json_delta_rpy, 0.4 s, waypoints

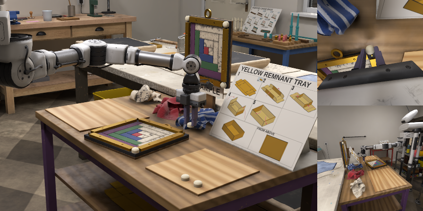R 866 106 63, 0 -1 -100, 51 -86 0, 25. Base. Camera 297 -1573 642, 25 93 -28, 97 -25 0

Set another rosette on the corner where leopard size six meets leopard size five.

{"arm": {"position": {"x": 2.7, "y": 4.9, "z": -5.1}, "rotation": {"roll": 0.1, "pitch": -0.1, "yaw": 0.0}, "grip": 0.00}}
